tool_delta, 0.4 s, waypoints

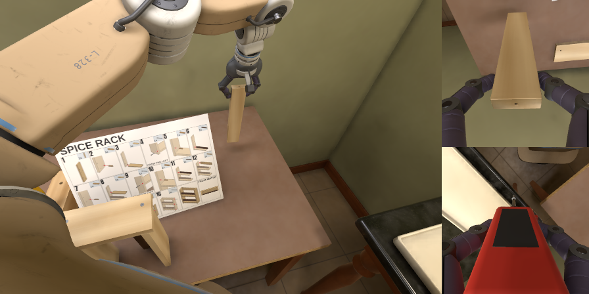R 385 255 58, 0 100 -1, -86 0 52, 34, tips 0 -27 145, 0 24 146. L 52 376 557, -6 94 35, -99 0 -17, 40, tips 0 30 146, 0 -26 146. Base. Camera 675, 0 74 67, 100 0 0

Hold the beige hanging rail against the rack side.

R500499472500500499486t500539481i500448462 L490500474500501499485t500492498i500512497 B500500499
